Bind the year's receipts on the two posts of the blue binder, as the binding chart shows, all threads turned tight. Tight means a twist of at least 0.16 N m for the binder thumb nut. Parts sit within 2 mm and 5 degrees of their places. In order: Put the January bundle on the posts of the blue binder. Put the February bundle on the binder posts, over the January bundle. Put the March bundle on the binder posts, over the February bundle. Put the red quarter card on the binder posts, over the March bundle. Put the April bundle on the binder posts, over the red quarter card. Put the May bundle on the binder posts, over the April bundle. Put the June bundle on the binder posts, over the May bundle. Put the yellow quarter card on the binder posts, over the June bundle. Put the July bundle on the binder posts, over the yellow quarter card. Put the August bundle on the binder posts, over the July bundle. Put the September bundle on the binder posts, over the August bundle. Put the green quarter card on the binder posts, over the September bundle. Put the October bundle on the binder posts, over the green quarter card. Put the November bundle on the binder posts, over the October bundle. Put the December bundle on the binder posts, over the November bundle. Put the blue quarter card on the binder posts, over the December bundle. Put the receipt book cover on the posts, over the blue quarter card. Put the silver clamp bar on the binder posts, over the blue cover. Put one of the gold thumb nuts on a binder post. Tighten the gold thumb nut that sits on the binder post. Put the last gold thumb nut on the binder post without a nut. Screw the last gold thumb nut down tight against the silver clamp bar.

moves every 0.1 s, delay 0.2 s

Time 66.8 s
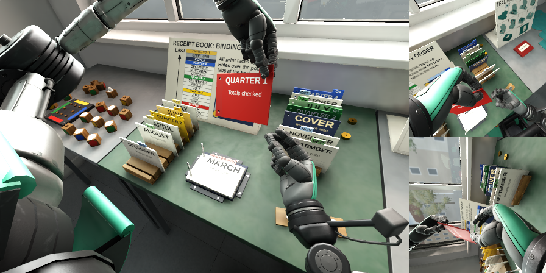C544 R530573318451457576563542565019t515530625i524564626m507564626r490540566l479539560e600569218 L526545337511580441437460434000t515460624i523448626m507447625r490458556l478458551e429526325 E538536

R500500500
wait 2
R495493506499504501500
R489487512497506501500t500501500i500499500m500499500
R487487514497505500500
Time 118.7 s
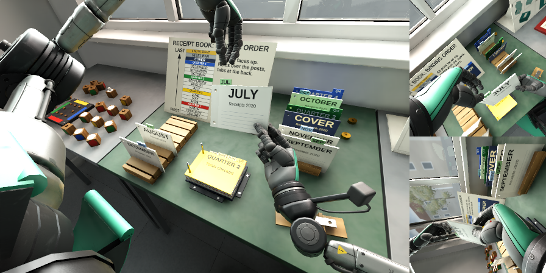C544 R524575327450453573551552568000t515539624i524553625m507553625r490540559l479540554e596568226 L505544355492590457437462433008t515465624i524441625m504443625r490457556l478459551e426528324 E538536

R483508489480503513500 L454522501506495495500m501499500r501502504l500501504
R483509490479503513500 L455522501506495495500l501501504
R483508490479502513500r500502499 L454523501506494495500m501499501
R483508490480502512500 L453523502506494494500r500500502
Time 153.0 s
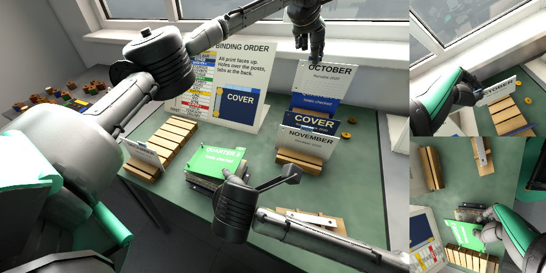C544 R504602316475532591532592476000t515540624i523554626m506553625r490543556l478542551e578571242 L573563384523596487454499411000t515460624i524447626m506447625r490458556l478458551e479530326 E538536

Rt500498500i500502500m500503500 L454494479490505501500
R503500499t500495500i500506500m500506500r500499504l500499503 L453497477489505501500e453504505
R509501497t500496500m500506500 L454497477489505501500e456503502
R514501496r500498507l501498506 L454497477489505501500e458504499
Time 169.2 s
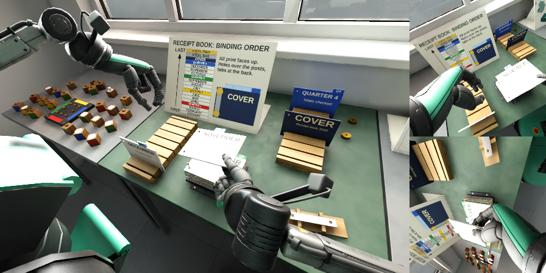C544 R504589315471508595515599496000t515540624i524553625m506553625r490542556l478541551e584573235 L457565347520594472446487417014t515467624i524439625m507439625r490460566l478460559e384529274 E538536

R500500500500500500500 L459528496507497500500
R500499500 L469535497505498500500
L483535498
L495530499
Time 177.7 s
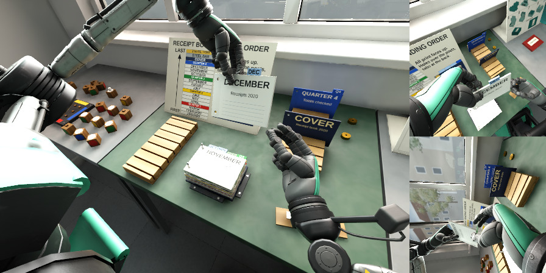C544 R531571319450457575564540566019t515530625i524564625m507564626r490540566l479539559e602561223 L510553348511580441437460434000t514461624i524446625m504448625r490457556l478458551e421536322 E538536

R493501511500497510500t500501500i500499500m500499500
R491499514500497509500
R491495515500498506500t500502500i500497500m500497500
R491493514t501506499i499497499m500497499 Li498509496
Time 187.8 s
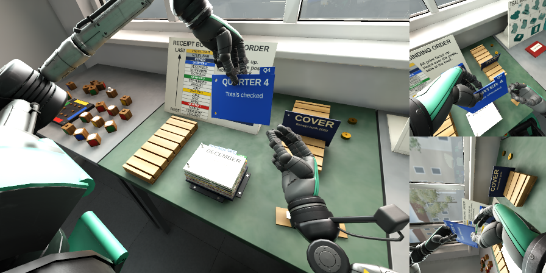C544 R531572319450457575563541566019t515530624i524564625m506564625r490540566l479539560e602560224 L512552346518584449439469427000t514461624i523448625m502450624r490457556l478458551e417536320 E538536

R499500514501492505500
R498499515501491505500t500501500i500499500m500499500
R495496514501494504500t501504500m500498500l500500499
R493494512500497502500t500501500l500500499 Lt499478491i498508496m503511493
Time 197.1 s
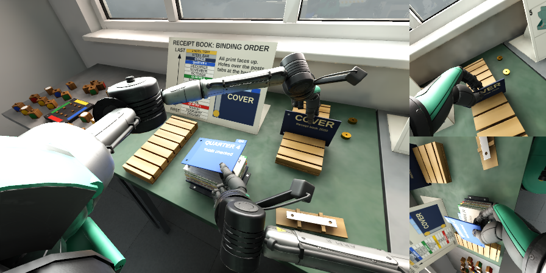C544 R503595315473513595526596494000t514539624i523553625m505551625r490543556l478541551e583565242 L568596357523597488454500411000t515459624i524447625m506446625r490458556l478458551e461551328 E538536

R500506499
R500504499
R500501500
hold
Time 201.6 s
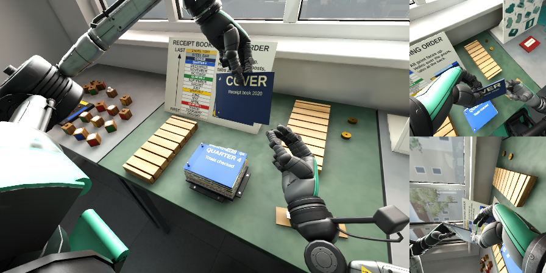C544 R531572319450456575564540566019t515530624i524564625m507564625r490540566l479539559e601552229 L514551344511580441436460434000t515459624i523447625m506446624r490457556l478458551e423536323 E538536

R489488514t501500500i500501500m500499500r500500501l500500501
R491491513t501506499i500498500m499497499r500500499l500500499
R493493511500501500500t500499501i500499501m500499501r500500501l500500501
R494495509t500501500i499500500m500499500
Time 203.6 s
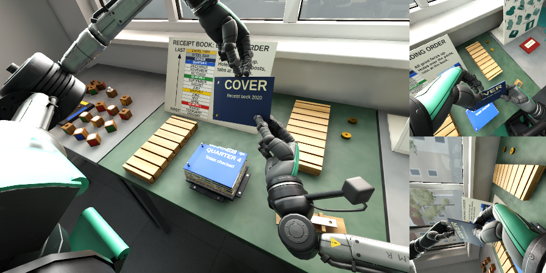C544 R524568326454459579566544561000t515541624i523554625m507554625r490540562l479539556e596552236 L514548346511580441436460434003t515462624i524444626m506444625r490457556l478458551e425536324 E538536

R481510491479502515500 L498488508m500498500r500501504l501502506
R481509491479502515500r500501497l500501498 Lr500502507l501502503
R481508491478502515500 Lr500501505l501500502
R481508492478503515500 Lt500501500r500501504l500500502
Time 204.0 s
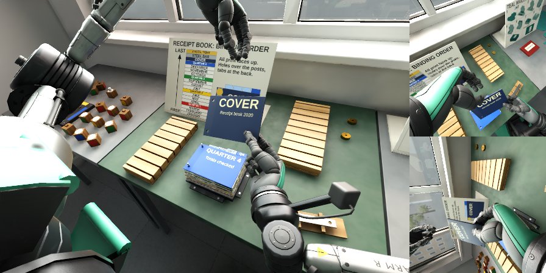C544 R518576322464475590556571543000t515541624i523554625m507553625r491540559l479539553e593556238 L513540352511580441436460434015t515468624i524438626m506438625r490459561l478460556e430533326 E538536

R481508492479502515500r499501499l500501499 Lr500500502
R482509492479502514500 L500500500
R482511492478502515500
R483513493480502514500r500502499l500501499 Ll501501501
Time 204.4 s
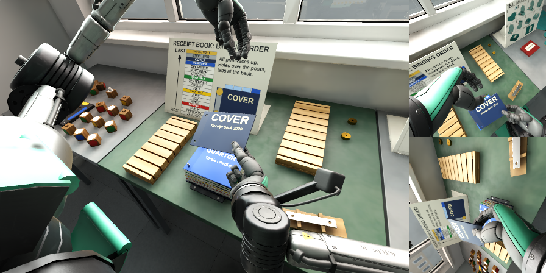C544 R510581318470497595538591515000t515541624i523554625m507553625r490542557l479541551e589558241 L513540352511580441436460434016t515469624i524438626m506438625r490460566l478460559e430533326 E538536

R489520495487501509500
R496525498494501504500
R499518499
hold
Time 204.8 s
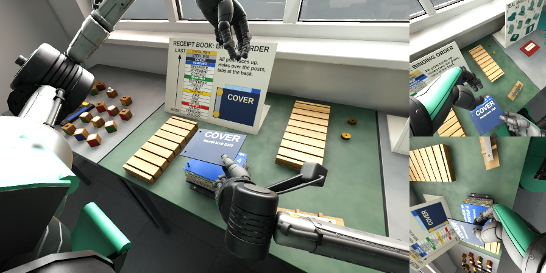C544 R504589316472515595523597491000t515541624i523554625m507554625r490543556l478542550e585562242 L513540352511580441436460434016t515469624i524438626m506438625r490460566l479461560e430533326 E538536

hold
R500500500
R500501500500499499500
R500504500498499498500
R499507500496499496500
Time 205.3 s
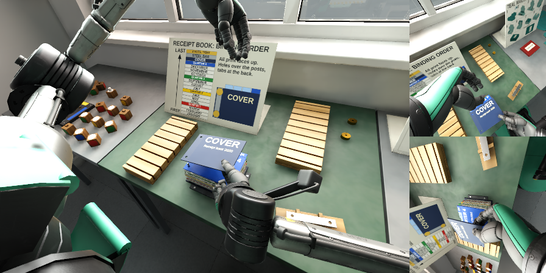C544 R504592316472516595522597491000t515541624i523554625m507553625r490543556l478542550e584564242 L513540352511580441436460434016t515469624i524438626m506438625r490460566l479461560e430533326 E538536

R499508500
R500508500
R501507500
R501506499
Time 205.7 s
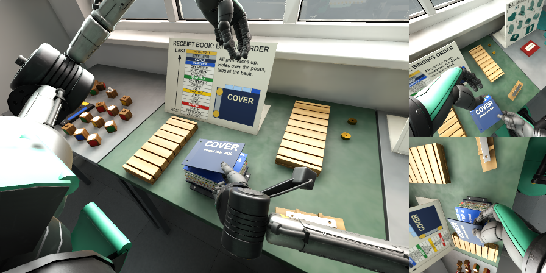C544 R503594316472520594526596488000t515541624i523554625m507553625r490543556l478542550e583564243 L513540352511580441436460434016t515469624i524438626m506438625r490460566l479461560e430533326 E538536

R500504499
hold
hold
hold
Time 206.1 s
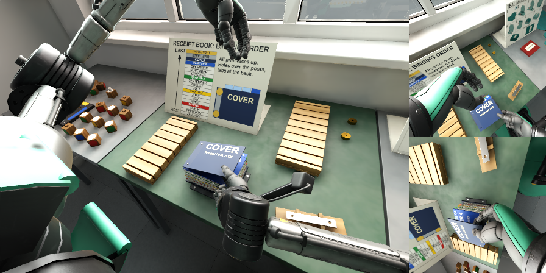C544 R504597315472520594526596487000t515541624i523554625m507553625r490543556l478542550e583565242 L513540352511580441436460434016t515469624i524438626m506438625r490460566l479461560e430533326 E538536

R500499501496500498500
R500499502492500497500
R500498502491500497500
R500498501493500497500t501515494i499492496m499492496
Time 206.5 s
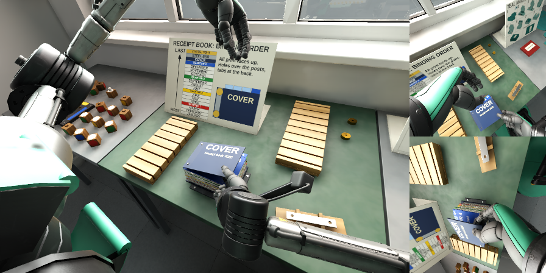C544 R504598315472521594527595487000t515541624i523554625m507553625r490543556l478542550e583564243 L513540352511580441436460434016t515469624i524438626m506438625r490460566l479461560e430533326 E538536

R500499501496500498500t500505498i500497499m500497499
R500500501t500499500i500501500m500501500
Rt500499500i499501500m500501500
R500500501t500499500i499502500m500502500
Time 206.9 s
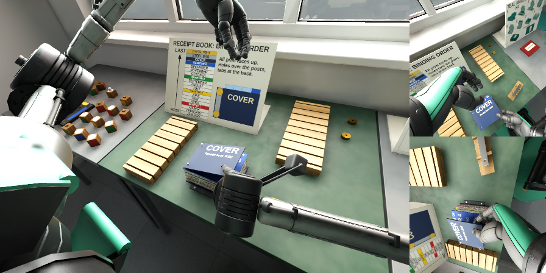C544 R504598316473533590531592476000t515541624i523554625m507554625r490543556l478542550e581562245 L513540352511580441436460434016t515469624i524438626m506438625r490460566l479461560e430533326 E538536

Rt500498500i500502500m500502500
R501500500t500495500i500505500m500506500r500499501l500499501
R506500499t500494500r500499502l501497503
R512501497i501503500r500498506l500499504
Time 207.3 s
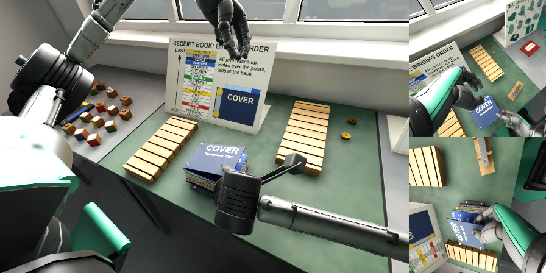C544 R504598316473533590531592476002t515539624i523556625m507556625r490543556l478542550e581562246 L513540352511580441436460434016t515469624i524438626m506438625r490460566l479461560e430533326 E538536

R515502496m499501500r500499504l501498504
R516502496r500499506l501499505
R515502496r500499505
R513501496l500500503
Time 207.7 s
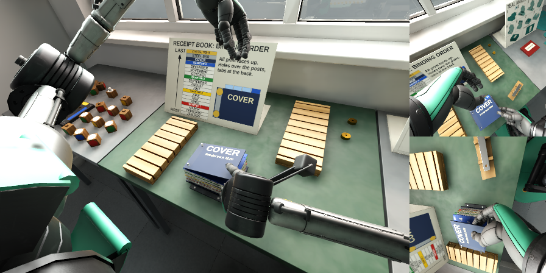C544 R508598315473533590531592476013t515533624i524561625m507561625r490541560l478540554e584562243 L513540352511580441436460434016t515469624i524438626m506438625r490460566l479461560e430533326 E538536

R508494493503500499500
R503487490506499497500t500499500i500501500m500501500r500500501l500500501
R500489493510498495500l500500501
R500495499514497493500t500498500e502503497
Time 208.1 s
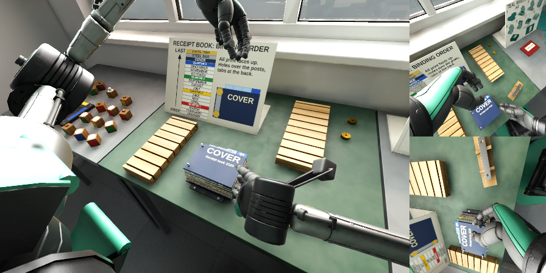C544 R513598313473532591531592477013t515533624i524561625m506561625r490540565l479539559e589561239 L513540352511580441436460434016t515469624i524438626m506438625r490460566l479461560e430533326 E538536

R500499501516497492500
R500500501517497492500i500501500m500501500
R500499502517497492500
R500498502517497492500i500501500m500501500
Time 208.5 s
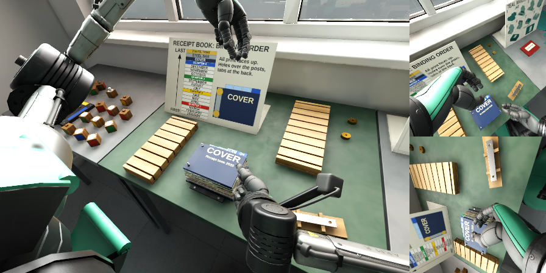C544 R513595312472520594539592493016t515531624i524562625m506562625r490540566l478539559e590561238 L513540352511580441436460434016t515469624i524438626m506438625r490460566l479461560e430533326 E538536

R501498502517497492500
R501499501517497492500t500499500i500501500m500501500
R501499502516497492500
R500499502516496493500i500501500m500501500
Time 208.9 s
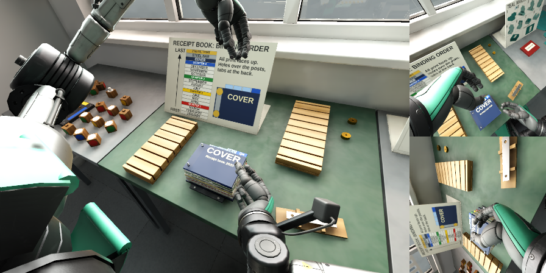C544 R513593313468497595551584520017t515531624i524563625m506563625r490540566l478539559e590562238 L513540352511580441436460434016t515469624i524438626m506438625r490460566l479461560e430533326 E538536

R500499502514497494500
R500499500510498495500e499508496
R501499500506499497500
R501500500
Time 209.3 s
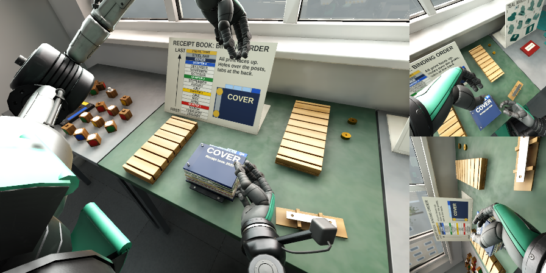C544 R513592314462481591557572539019t515530624i524564625m506564625r490540566l478539559e589563238 L513540352511580441436460434016t515469624i524438626m506438625r490460566l479461560e430533326 E538536

hold
hold
R501488500500495500500 L506508492501510497500t500501500i500499500m500499500
R503476499501490499500 L513517483502520494500t500502500i500497500m500497500
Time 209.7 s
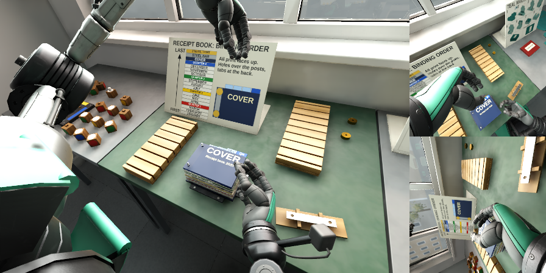C544 R514592314460476589559567545019t515530624i524564625m506564625r490540566l478539559e589565237 L513540352511580441436460434016t515469624i524438626m506438625r490460566l479461560e430533326 E538536

R513467495501486499500 L519524476503528491500
R523463489501485499500 L521526472504532489500t500503500i500497500m500497500
R532463483502487499500 L522528470504534488500e509514502
R536466479502489499500 L522528469504534489500t500503500i500498500m500498500
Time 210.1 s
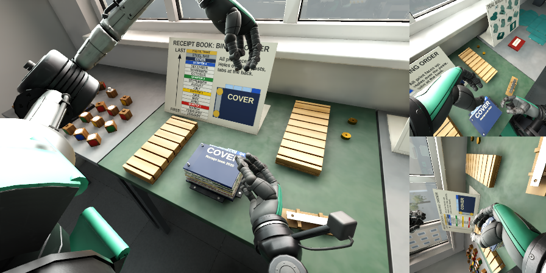C544 R515583313450476583554566552019t515530624i524564625m506564625r490540566l478539559e597556233 L517546346502581441419467452020t515470624i524436625m506436625r490460566l479461560e431537326 E538536

R537467478501489499500 L521528469504534489500
R538468479501489499500 L521528469503534488500t501502500i500498500m500498500
R538468479502490499500 L521528470503534488500i500498500m500498500
R538469479502490499500 L521528470504534489500t500502500i500497500m500497500
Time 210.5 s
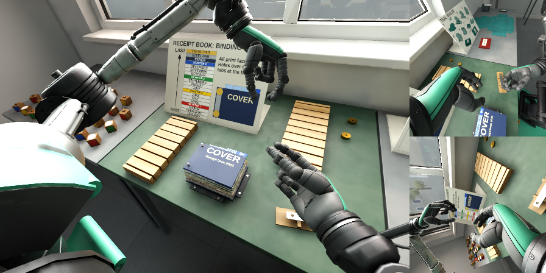C544 R527570306437475574546565561019t515530624i524564625m506564625r490540566l478539559e612540212 L525557336490585448402482491025t514473624i524434626m506434625r490460566l479461560e437544327 E538536

R538468479501490499500 L520527470504534489500t500502500
R539468479501490499500 L520527469504534489500t500503500i500498500m500498500e530513499
R539468480501489499500 L520528469504534489500i500498500m500498500
R539468480501489499500 L520528470504534488500t500503500i500498500m500498500
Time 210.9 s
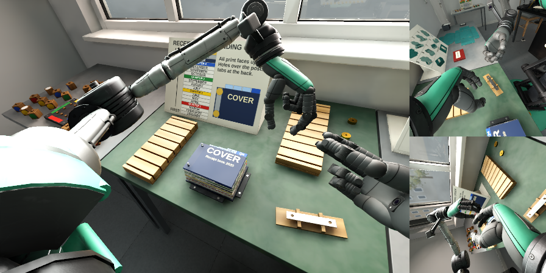C544 R542557297427474563537563568019t515530624i524564625m506564625r490540566l478539559e615531182 L533569323481590460408498539029t515475624i524431626m506431625r490460566l479461560e449552328 E538536

R539468480501490499500 L519528470504534488500i500498500m500498500
R538468479501490499500 L519528469504534489500t500503500i500498500m500498500
R538467479502490499500 L519528469505534489500i500498500m500498500
R537468481502490499500 L518528470504534489500t500503500i500498500m500497500e533507489
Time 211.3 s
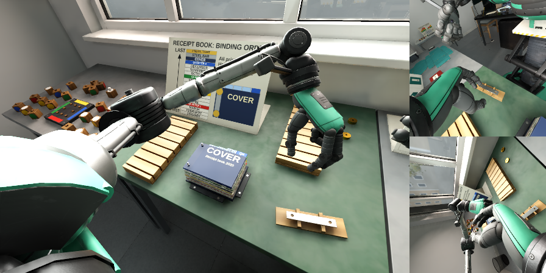C544 R560541286417474550525562574019t515530624i524564625m506564625r490540566l478539559e610533161 L543583309482596477445509583035t515478624i524428626m506428625r490460566l479461560e463557326 E538536

R531473484501491500500 L517528472504534489500i500498500e532505488
R524480488501493500500 L515528475504533489500e529505487
R514488494 L509526485503527491500
L503522494502520493500
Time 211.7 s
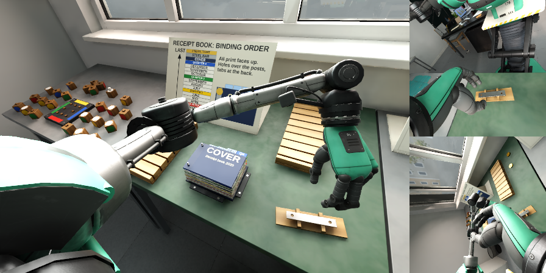C544 R574528277411475537516561578019t515530624i524564625m506564625r490540566l478539559e607533155 L551595297490599491493508599041t515481624i524426626m506425625r490460566l479461560e478561321 E538536

L500513499502512496500
L499505500501505498500
L500501500
L500501500
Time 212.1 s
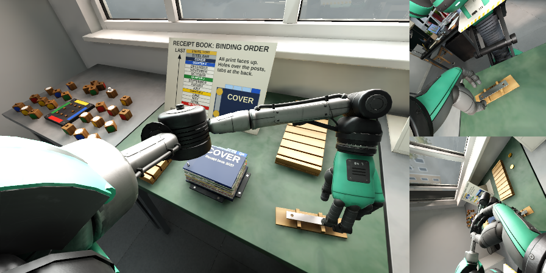C544 R578526275410475534513560579019t515530624i524564625m506564625r490540566l478539559e607532155 L554605293498600496525504597042t515482624i524425626m506425625r490460566l479461560e484563317 E538536

L500500500500500500500
hold
hold
L493508499t500499500i500501500
L487516498500499500500t501494500i500503500m500502500r500500499l500500499
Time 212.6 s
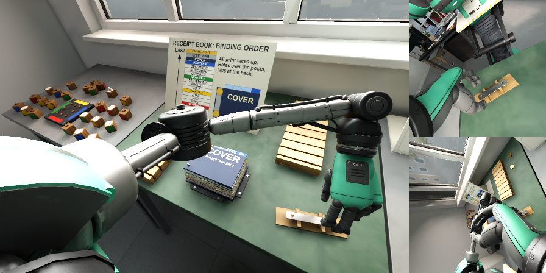C544 R578526275410474534513560579019t515530624i524564625m506564625r490540566l478539559e607532155 L554605293499600497526503597042t515482624i524425626m506425625r490460566l479461560e484563317 E538536

L486519499500498500500t500498500r501500500l501500500
L489517499t500496500i500506500m500504500r501500500
L493515500t500497500m500504500r500500501
L498513500t500496500i500506500m500504500
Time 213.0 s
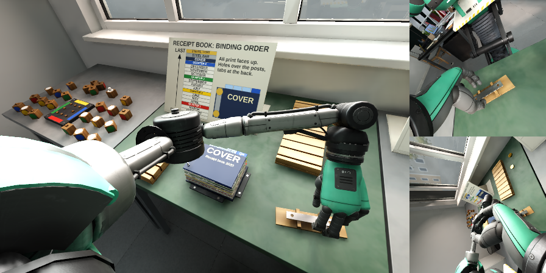C544 R578526276410474534513560579019t515530624i524564625m506564625r490540566l478539559e607532155 L550611293499600497524503597037t515478624i524427626m506426625r490460566l479461559e479566318 E538536

L500507500t500496500i500506500m500504500
Lt500496500i500506500m500504500
Lt500496500i500506500m500504500
L500500500t500496500i500506500m500504500
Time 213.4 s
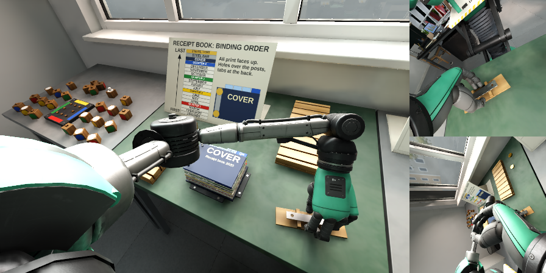C544 R578526276410474534513560579019t515530624i524564625m506564625r490540566l478539559e607532155 L549616293499600497524503597029t515475624i524433626m506430625r490460566l479461560e477568317 E538536

Lt500496500i500506500m500504500
Lt500496500i500502499m500504500
Lt500501500m500504500
Lm500504500
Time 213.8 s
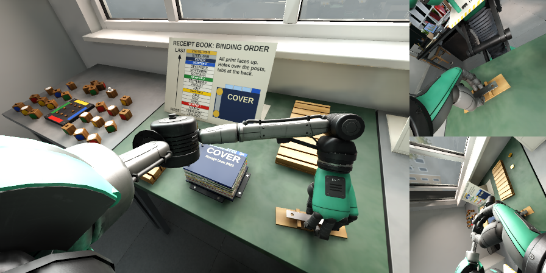C544 R578526276410474534513560579019t515530624i524564625m506564625r490540566l478539559e607532155 L549616293499600497524503597018t515471624i524440626m506436625r490460566l479461560e477568317 E538536

Lm500504500
Li499500500m500505500
Lt500494499i499501500m500500499r500500499
Lt500489497i499503499m500501498r500500497l500500498
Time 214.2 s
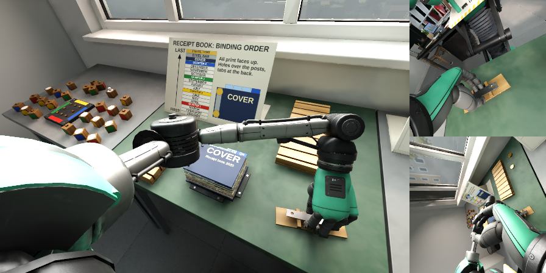C544 R578526276410474534513560579019t515530624i524564625m506564625r490540566l478539559e607532155 L549616293499600497524503597017t515472625i524441625m506440625r490460566l479461560e477568317 E538536

Lt500488497m500501498l500500497
L499497500t501491498i500504499m500504499r500500497
L500484500r500500497l501500497
L500469500500499500500r500500497
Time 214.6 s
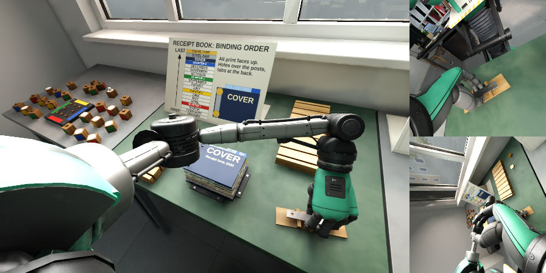C544 R578526276410474534513560579019t515530624i524564625m506564625r490540566l478539559e607532155 L549616293499600497524503597015t515469624i523440625m506439625r490460564l479461558e477568317 E538536

L499456500i499505498r500500497l501499498e500484509
L496451502500498500500m500504498r500500497l500500498e497481510
L487455510500492500500e483485512
L475465518499485500500i499504499r500499497l500500498e466490513
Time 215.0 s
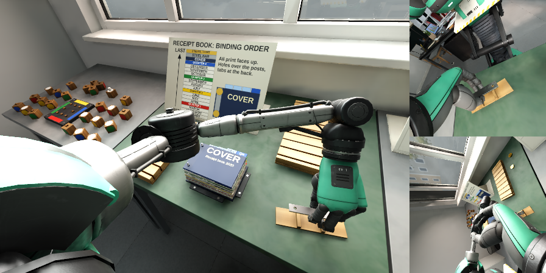C544 R578526275410474534513560579019t515530624i524564625m506564625r490540566l478539559e607532155 L548605293499600497523503597014t515469624i524441625m506440625r490460561l479461555e477564319 E538536

L465481525499479500500e449496512
L459493530499476500500e439498508
L456500532499475500500r499499499l500499499e435497503
L456500532499474500500e435493497
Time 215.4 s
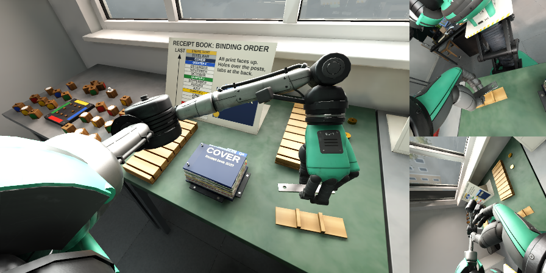C544 R578526275410474534513560579019t515530624i524564625m506564625r490540566l478539559e607532155 L539590300500600497504503600014t515470624i523441625m506440625r491460558l479461553e464560325 E538536

L457500531500474500500e436489492
L457500531500475500500r500498499l500499499e439484488
L456501532499475500500e443480484
L456500532499474501500e446475480
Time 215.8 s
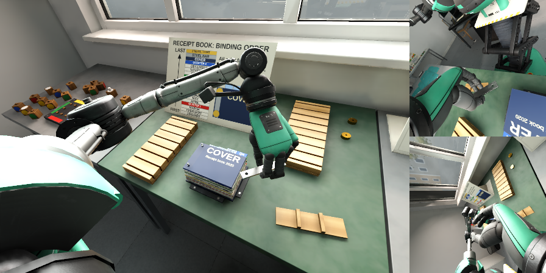C544 R578526275410474534513560579019t515530624i524564625m506564625r490540566l478539559e607532155 L520590313502600497466503594014t515470624i523441625m506440625r490459557l479460552e436557324 E538536

L456500532500474501500
L456499532500475500500
L455500531500475500500
L458502529500476500500
